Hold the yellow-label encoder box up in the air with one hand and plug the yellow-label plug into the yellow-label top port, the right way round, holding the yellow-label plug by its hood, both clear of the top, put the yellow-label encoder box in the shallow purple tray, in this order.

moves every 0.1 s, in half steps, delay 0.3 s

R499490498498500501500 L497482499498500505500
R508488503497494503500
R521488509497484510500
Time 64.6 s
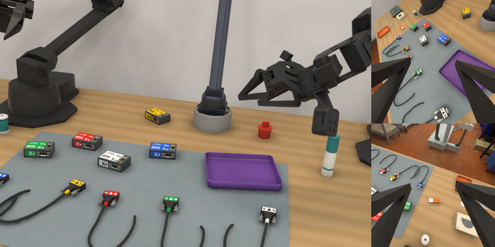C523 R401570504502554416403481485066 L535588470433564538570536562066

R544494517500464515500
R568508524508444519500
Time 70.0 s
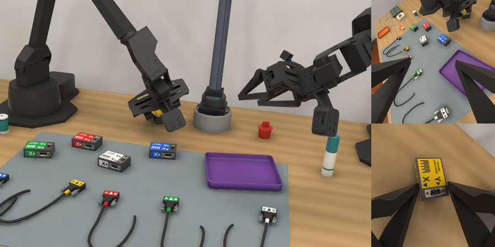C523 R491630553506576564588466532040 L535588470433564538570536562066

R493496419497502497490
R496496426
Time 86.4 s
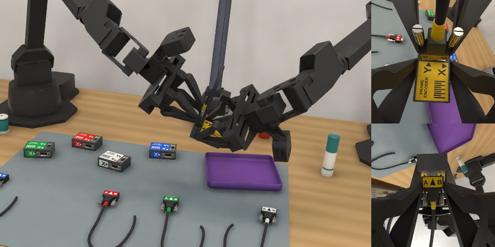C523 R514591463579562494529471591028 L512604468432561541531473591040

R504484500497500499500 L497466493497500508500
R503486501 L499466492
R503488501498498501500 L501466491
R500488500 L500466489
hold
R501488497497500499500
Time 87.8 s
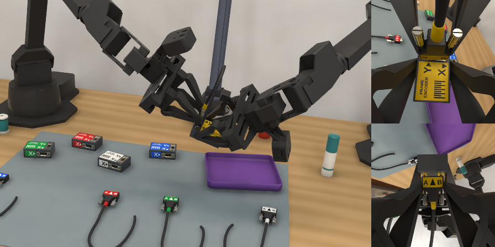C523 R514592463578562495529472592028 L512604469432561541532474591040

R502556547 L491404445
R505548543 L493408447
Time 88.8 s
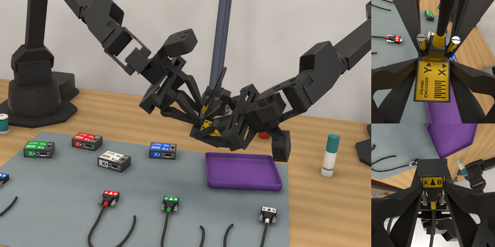C523 R514593464577564494530473592028 L512604469432561541532473591039

R506478493 L497470493
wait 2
R503478492496502495510
R503478492496502495509
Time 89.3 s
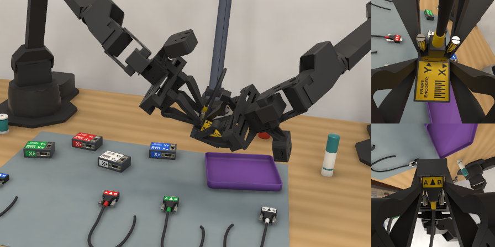C523 R514593464577564494530473591028 L513604469432561542532473591039

hold
hold
R500474496
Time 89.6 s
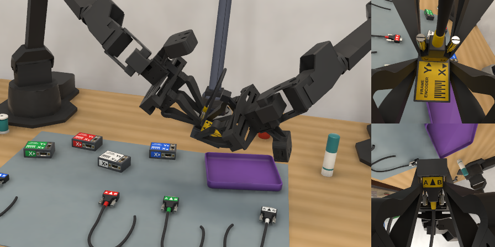C523 R515593464577563493530473591035 L513604469432561542532473591039

R494466496497500497500 L493470494
R480452499497500497529 L495470498494500507500
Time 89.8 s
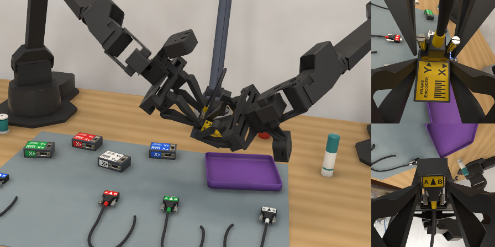C523 R515593463577563493531473591037 L513604469433561542532473591039

R460434501 L499470503
R438408501 L509474516489502505500
R417390503493502494500 L524482533481506501500
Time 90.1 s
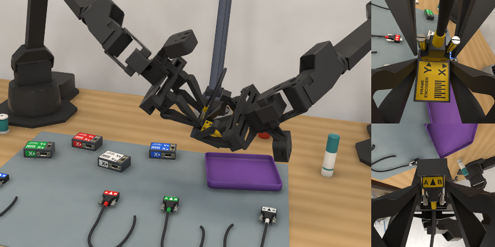C523 R514593464577564494530472591043 L513604469432561541532473591039

R407378505493502494500 L541488553474508500500
R403372505491502495500 L555494566465512499500
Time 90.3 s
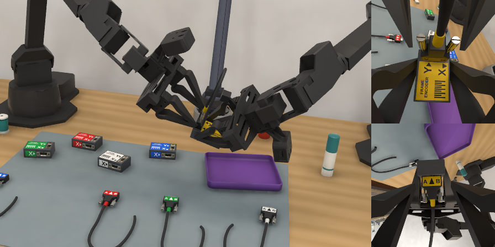C523 R511590464577564495530472591061 L513605469433562541532474591039

R410380506 L567502574462514496500
R425400507492502497500 L574508576457516496500
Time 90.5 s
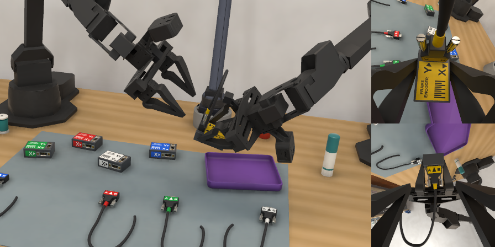C523 R504583465577564494530473592066 L516607472435565539533478592039

R448422504 L568514572460516497500
R472440505 L557520561468514500500
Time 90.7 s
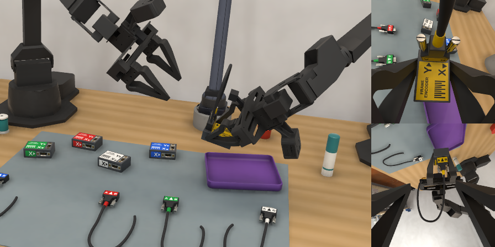C523 R497575465577563493530473592066 L521609477438570535536486592039

L540532544477510501500
L525546524
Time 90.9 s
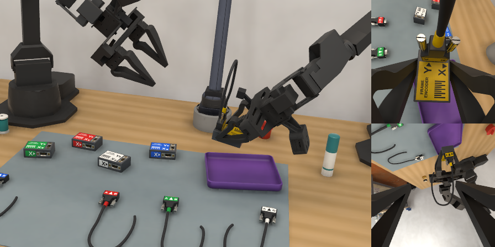C523 R491571465577564493530473592066 L527612483441575530540495592039

L511546511492502501500
L502538504
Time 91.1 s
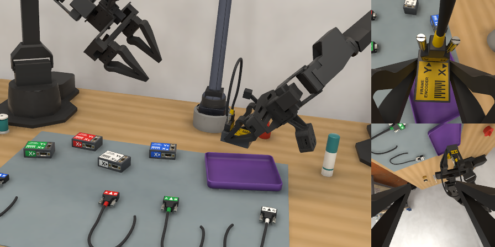C523 R490570465577564494530473592066 L532616488443578527543500590039

L499528503
hold
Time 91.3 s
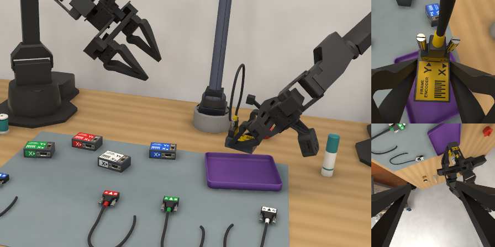C523 R490570466577564494530473592066 L533620489443579525544503590039

hold
hold
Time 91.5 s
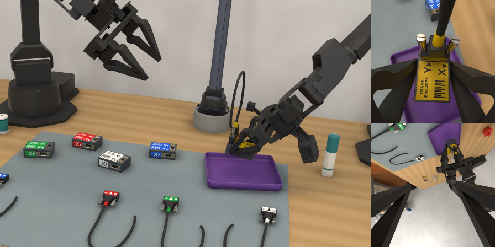C523 R490570466577564494530473592066 L533623489444579524544503590039

hold
R498460501 L496500506
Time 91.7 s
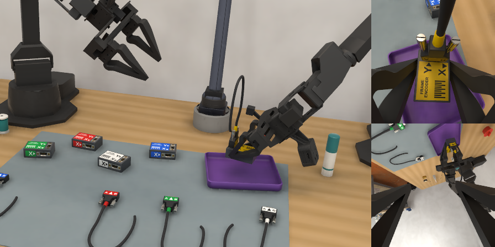C523 R490570466577564494530473592066 L534624489444579524544503590039

L496510506
L495522509501502502500
L495532509503502501500
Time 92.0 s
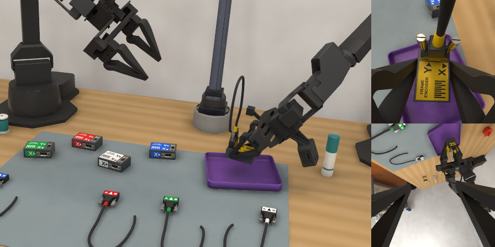C523 R490570466577564494530473592066 L533624489444579524544503590039

L495532509
L496530506503500501520
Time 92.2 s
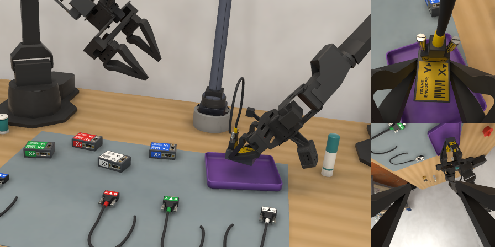C523 R490570466577564494530473592066 L533626489444579525544503590039

L495520504
L496512502
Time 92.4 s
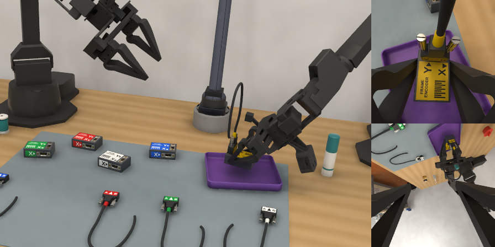C523 R490570466577564494530473592066 L533630490444579526545502589039

L496506502
hold
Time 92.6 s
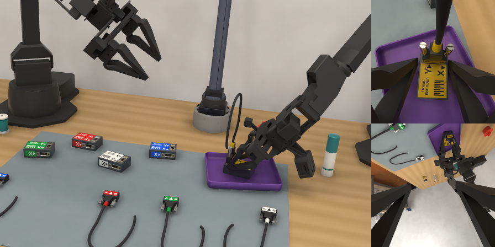C523 R490570466577564494530473592066 L533632490444579526545502589053

hold
hold
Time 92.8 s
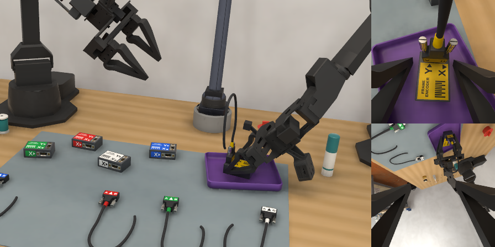C523 R490570466577564494530473592066 L533633490444579526545502590059

hold
L500480496499498503500
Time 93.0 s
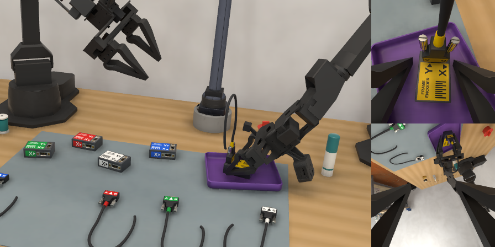C523 R490570466577564494530473592066 L533633490444579526544502590059

L507464491500498504500
L517448484
L530430477499498507507
L541420473499498507500
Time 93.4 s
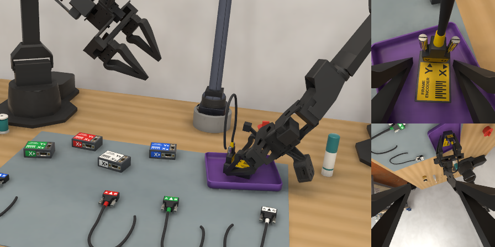C523 R490570466577564494530473592066 L533634490445579526544501590059

L548412470499500507500
L550398469497500508500
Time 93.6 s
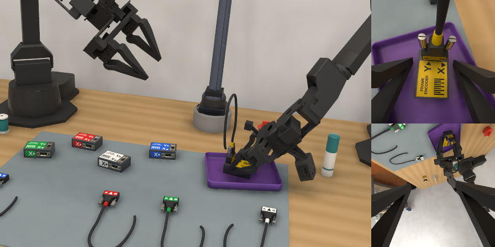C523 R490570466577564494530473592066 L536630489444579526544501590063

L549388467497500508500
L548388470
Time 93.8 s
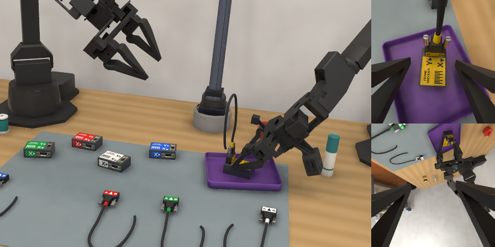C523 R490570465577564494530473592066 L539624487444578526544501590066

L547396472495500504500
L536410477494498502500
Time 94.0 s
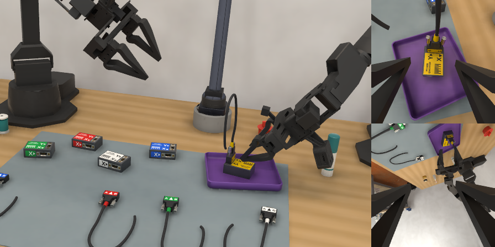C523 R490570465577564494530473592066 L542619485443578526544502590066

L524424479
L511444485
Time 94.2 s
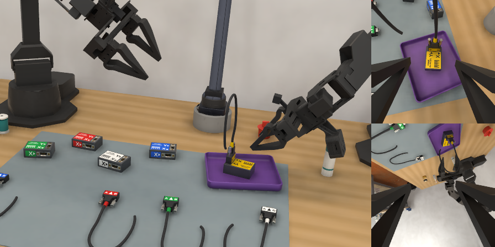C523 R490570465577564494530473592066 L547612483443578527544501590066

L502458488
hold
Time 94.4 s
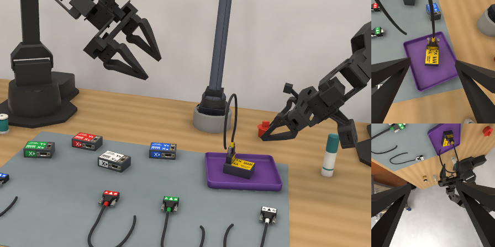C523 R490570465577564494530473592066 L550607482444578526543501590066

hold
hold
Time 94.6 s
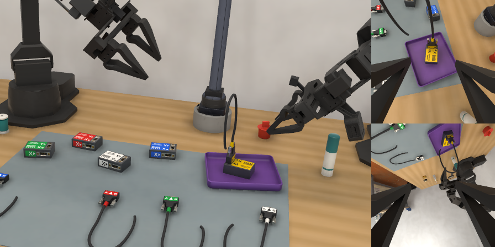C523 R490570465577564494530473592066 L552604481444579526544501590066

hold
hold
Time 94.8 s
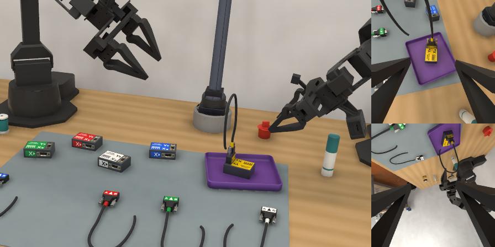C523 R490570465577564494530473592066 L552604482444579526544501590066

hold
hold
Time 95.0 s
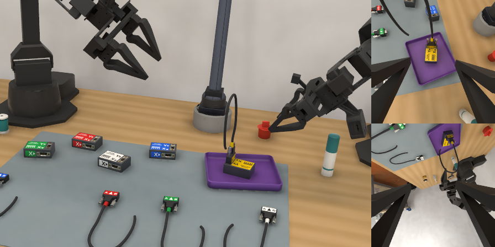C523 R490570465577564493530473592066 L552604481444579526544501590066

hold
hold
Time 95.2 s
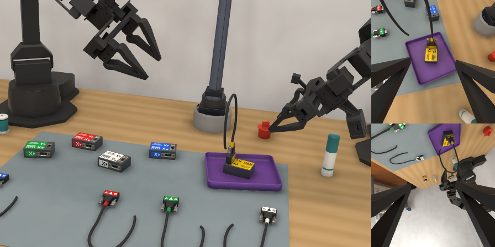C523 R490570465577564493530473592066 L552604481444579526544501590066

L492474490
hold
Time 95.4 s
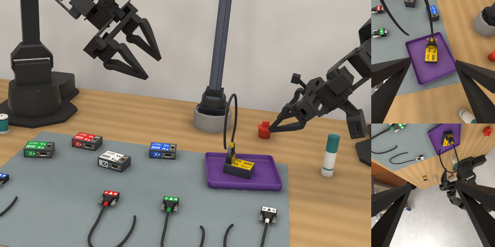C523 R490570465577564493530473592066 L552604481444579526544501590066

hold
hold
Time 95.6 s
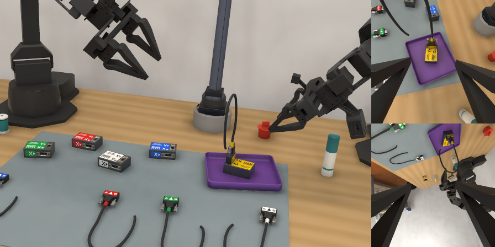C523 R490570465577564493530473592066 L552604481444579526544501590066

done
